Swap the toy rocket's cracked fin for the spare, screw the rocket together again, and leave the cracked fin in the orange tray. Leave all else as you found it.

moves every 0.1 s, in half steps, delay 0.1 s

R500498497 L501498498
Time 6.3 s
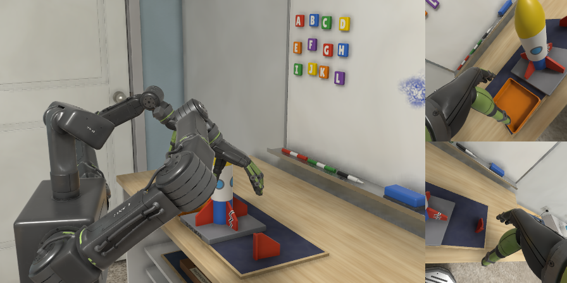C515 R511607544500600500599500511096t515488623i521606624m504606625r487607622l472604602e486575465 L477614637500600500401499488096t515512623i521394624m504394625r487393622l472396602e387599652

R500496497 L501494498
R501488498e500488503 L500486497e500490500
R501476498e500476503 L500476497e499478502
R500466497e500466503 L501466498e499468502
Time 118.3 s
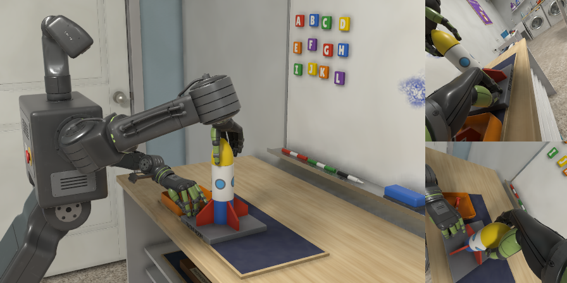C515 R505601600500600500542500591062t515508625i521586626m504585626r488584622l473581609e500543502 L478650606537586465438551559000t514453622i522448626m503450625r488453622l472410609e386619682

R496500499498588499500t500504500i500501500r500495500l500494500
R496500499500598500500t500504500r500495500l500495500
R498498501500606500500i500498500m500498500r499500500l500506500
R499500502498610499500t501507499i500494500m499495499e479462611
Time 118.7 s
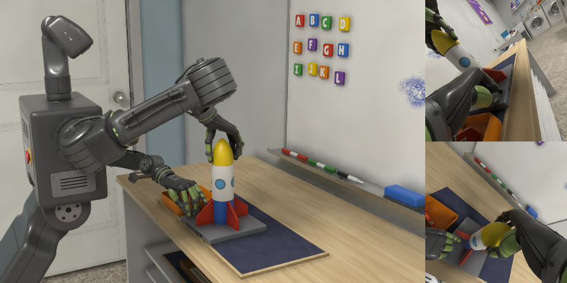C515 R505601600499600500589500545060t514511625i521587626m505587626r488579622l473574609e498535513 L478650606537586465438551560000t514453622i522448626m503450625r488453622l472410609e386619682

R501500502498612499500t501513499i499491500m499494499r500502500
R502500501498614499500
R502500501498612499500t502515499i500492500m500493500r500499500l500499500
R502500501498612499500e479512588
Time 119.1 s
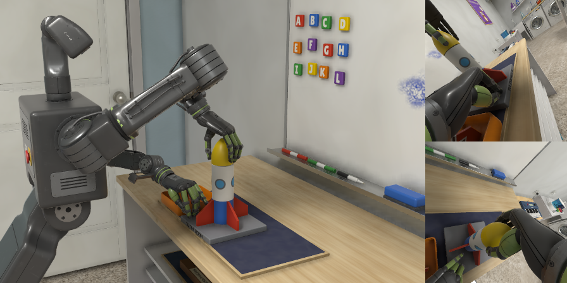C515 R505601601500600500593500464058t514512624i521585626m504585625r488580622l473582609e494530535 L478650606537586465438551559000t514453622i522448626m503450625r488453622l472410609e386619682

R502500499499614502500
R502500499499614502500r500499500
R502500499500612500500
R502500499500612500500e499534537
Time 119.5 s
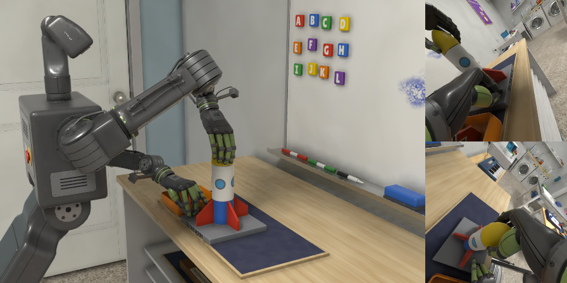C515 R505601601500600500535500406058t514512624i521585626m504585626r487579622l473581609e491535551 L478650606537586465438551559000t514453622i522448626m503450625r488453622l472410609e386619682

R503500497500612500500
R503500497500612500500e507528511
R504500495502612501500
R504500495502612501500
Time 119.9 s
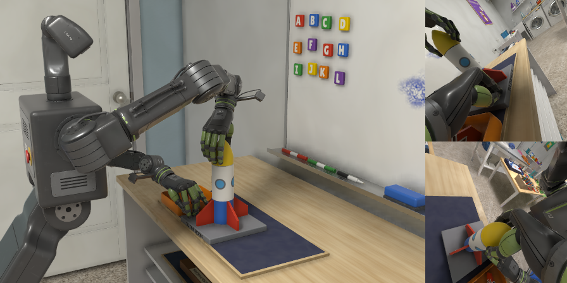C515 R506601601501600499455500411058t514513625i522586626m504586626r487579622l473581609e491541557 L478650606537586465438551559000t514453622i522448626m503450625r488453622l472410609e386619682

R504500495501614502500i499491499
R502500494502614501500
R502500494502614501500
R499500496502610501500e529496404
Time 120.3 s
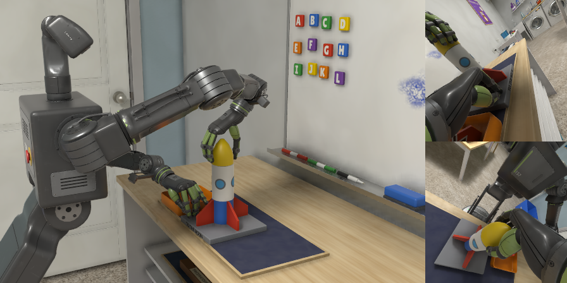C515 R506601600501600499404501473058t514513625i521585625m504585626r487579622l473581609e497544548 L478650606537586465438551559000t514453622i522448626m503450625r488453622l472410609e386619682

R497498497502602501500
R496498499502572501500
R496498499501534502500
hold
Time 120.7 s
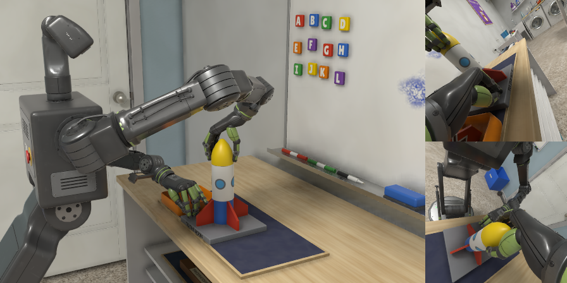C515 R506601600501600499406501534058t514512625i521585625m504585626r487579622l473581609e500541530 L478650606537586465438551559000t514453622i522448626m503450625r488453622l472410609e386619682

hold
Rt502511499i500495500m501496499
R500498500504494501500t500503500i500499500m500499500
R502498499504470501500t500499500i500501500m500502500r500501500l500501500
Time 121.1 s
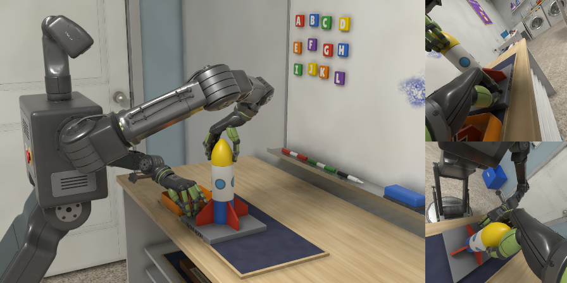C515 R505601600500600499406500535058t514511625i521585625m504585626r487579622l473581609e500541529 L478650606537586465438551559000t514453622i522448626m503450625r488453622l472410609e386619682

R502500499502442501500t499497500i500503500m500504500r500504500l500504500
R504500501500416500500t500493500i500505500m500505500r500507500l500505500
R504500501502396501500t500491500i500508500m500507500r500512500l500509499
R502500501502388501500t501494500m500504500e475514589
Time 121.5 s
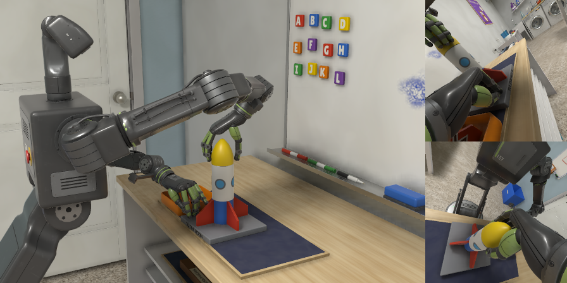C515 R506601600500600500401500487068t514507625i521590625m504590626r487584622l472585609e500545539 L478650606537586465438551559000t514453622i522448626m503450625r488453622l472410609e386619682

R499500502500386500500i500501500m500501500
R498498501501386498500i500498500e462476562
R498498499500386500500e462462541
R498498499500386500500m501499499
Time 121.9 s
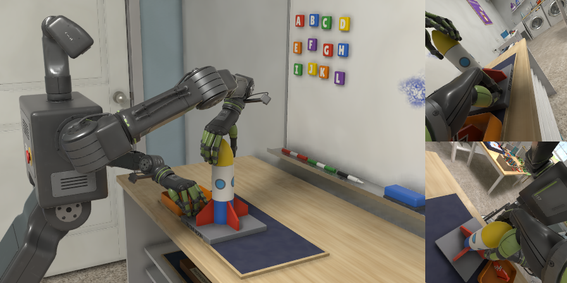C515 R506601601500600500445501417074t515502625i521592625m503592626r487592622l472591608e494545555 L478650606537586465438551559000t514453622i522448626m503450625r488453622l472410609e386619682

R496500499500386500500i500499500
R496498499502386501500e489460480
R497498497502386501500
R497498497500386500500
